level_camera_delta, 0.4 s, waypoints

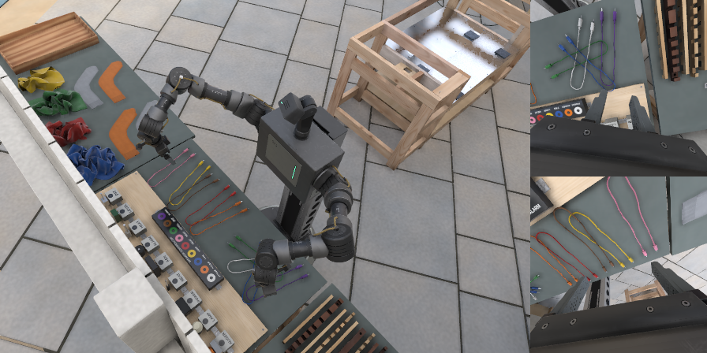R -324 1501 1117, 30 94 17, -49 0 87, 110. L 146 1455 473, 12 99 11, 26 7 -96, 40. Base. Camera 1745, 8 83 56, 100 -9 0

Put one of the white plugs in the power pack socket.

R500500500 L526537544521566493491 B500500500
